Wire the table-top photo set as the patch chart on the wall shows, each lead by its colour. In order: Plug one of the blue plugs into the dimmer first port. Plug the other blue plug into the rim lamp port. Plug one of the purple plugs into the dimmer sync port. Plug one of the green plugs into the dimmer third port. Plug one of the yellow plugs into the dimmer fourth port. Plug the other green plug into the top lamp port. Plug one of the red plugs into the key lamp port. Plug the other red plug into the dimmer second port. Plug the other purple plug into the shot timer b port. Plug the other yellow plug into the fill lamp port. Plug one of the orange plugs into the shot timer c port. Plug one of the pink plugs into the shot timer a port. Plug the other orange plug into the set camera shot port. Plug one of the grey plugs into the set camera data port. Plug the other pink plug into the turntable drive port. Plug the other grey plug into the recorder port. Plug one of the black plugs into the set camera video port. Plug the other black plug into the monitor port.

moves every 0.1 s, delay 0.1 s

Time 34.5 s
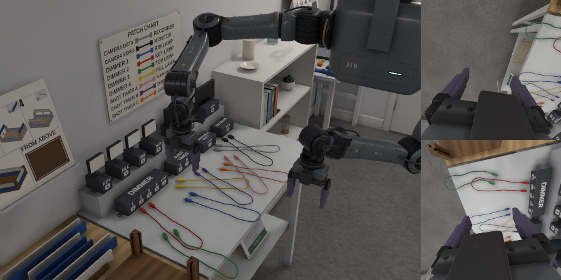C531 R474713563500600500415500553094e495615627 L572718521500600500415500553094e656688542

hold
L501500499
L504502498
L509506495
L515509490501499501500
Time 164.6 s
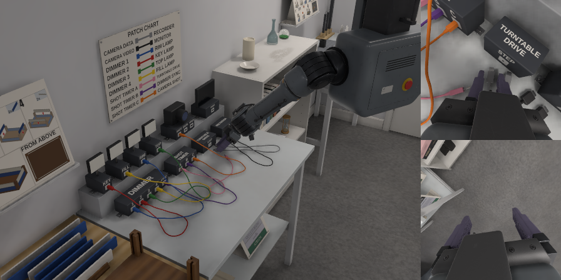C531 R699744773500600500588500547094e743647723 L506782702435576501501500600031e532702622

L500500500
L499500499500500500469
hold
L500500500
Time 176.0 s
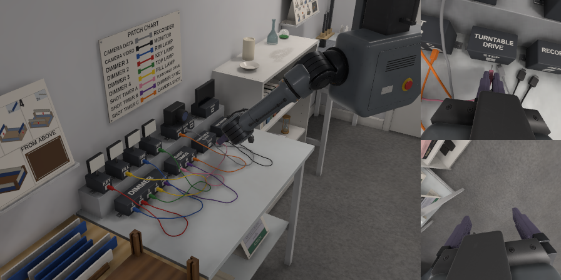C531 R699744773500600500588500547094e743647723 L508775702445576534552500585010e522698600

L493508503500500500500
L494503503
hold
hold
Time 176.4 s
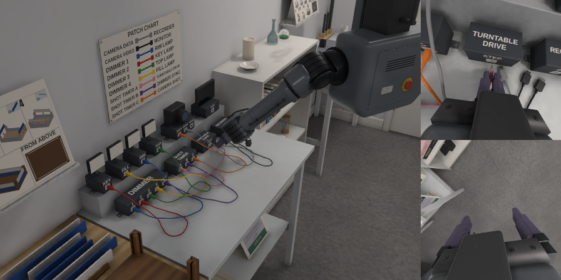C531 R699744773500600500588500547094e743647723 L505778703445576534552500585010e523699603

hold
hold
L497500499501500502500
L494500499502500504500
L493500501
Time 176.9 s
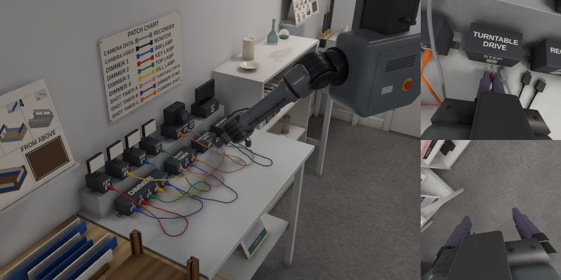C531 R699744773500600500588500547094e743647723 L505779702444575535553500585010e523698603

L492500504
L493500505
L492500504
L490498505501499501500
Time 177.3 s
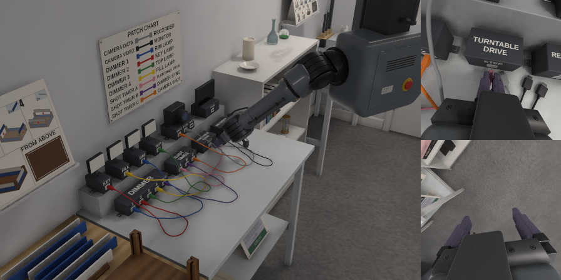C531 R699744773500600500588500547094e743647723 L502779704443574535553500585010e522698604

L488497506
L486496506502499501500
L484495507502498502500
L483494507
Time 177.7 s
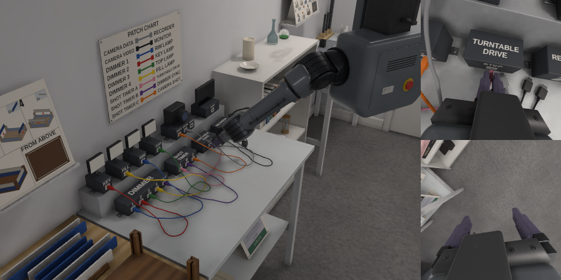C531 R700745772500600500588500547094e743647722 L501779704443574535553500585010e523698604

L485495506
L491497503501500502500
L497498501501501501500
L497499501
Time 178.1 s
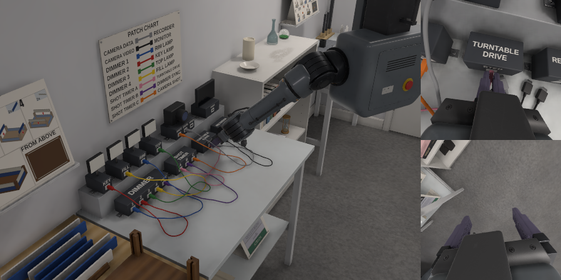C531 R699744773500600500588500547094e743647722 L500779705443575535552500585010e523698605

L498499501
hold
L497499501500500501500
hold
L498499500
L499499500500500501513
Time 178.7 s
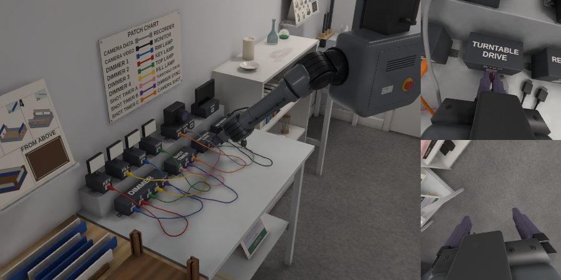C531 R699744773500600500588500547094e743647723 L500779705443574535553500585010e523698605

hold
hold
hold
hold
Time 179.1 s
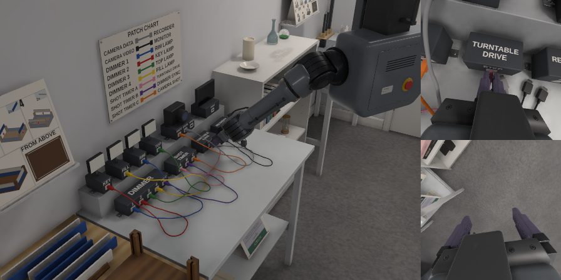C531 R699744773500600500588500547094e743647723 L500779705443574535553500585010e523698605

L500500500
L502499499
L506490497e496496496
L509482496500498500508e495495494
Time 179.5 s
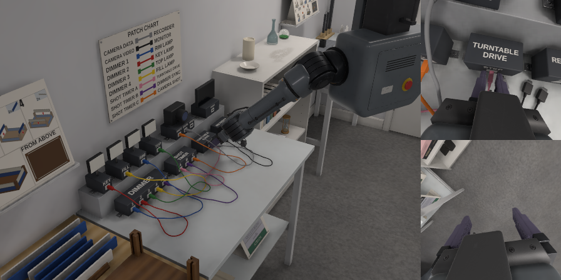C531 R699744773500600500588500547094e743647723 L500778705442574535553501585023e523698604

L513482500500492499500
L516487505500486498500
L518494510500482498500
L516499511499481499500
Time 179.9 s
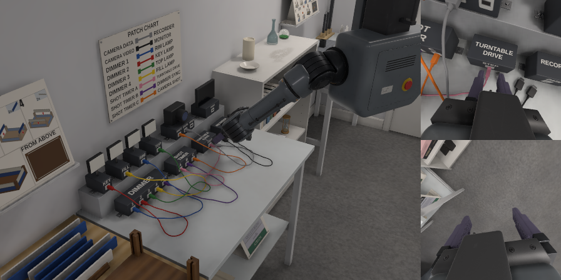C531 R699745773500600500588500547094e743647723 L505771705440575529543500590031e524699605

L514500512499482499500
L513500511499483499500
L509501508500486499500
L504502506500490499500
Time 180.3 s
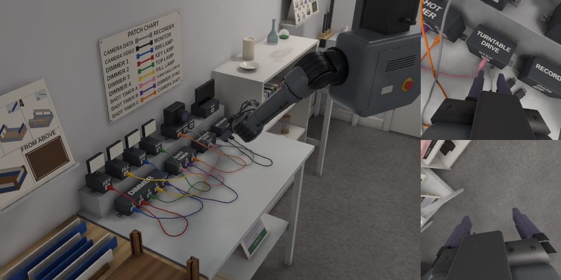C531 R699744773500600500588500547094e743647723 L512771710436576510516500599031e534705618

L497503503500495500500
L493504501500498500500
L494503500
hold
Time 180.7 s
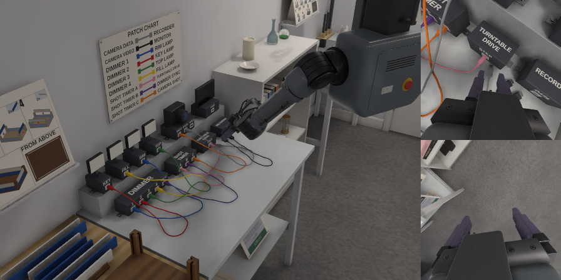C531 R699744773500600500588500547094e743647723 L511772711436577504506500600031e537706622

hold
hold
hold
L496508500
L493516501500501500500
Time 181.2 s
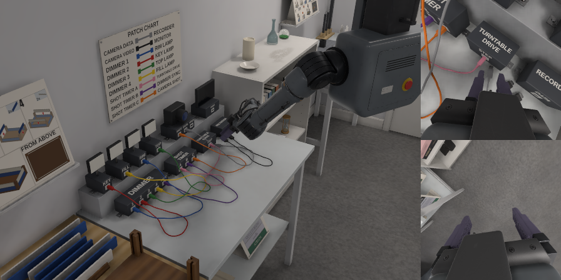C531 R699744773500600500588500547094e743647723 L511772712436577504507500600031e537706622

L493517501
L495516501500501500500
L498514501
L500512500
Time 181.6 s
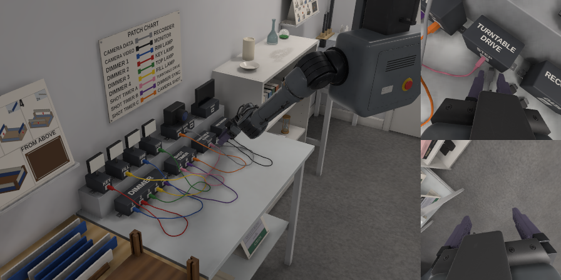C531 R699744773500600500588500547094e743647723 L508779712436577505508500600031e538706624

hold
L499502500
hold
L500500500500500500469
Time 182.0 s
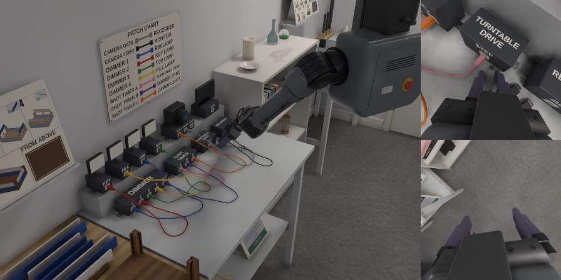C531 R699744773500600500588500547094e743647723 L507783712436577505508500600031e539706626

hold
hold
hold
hold
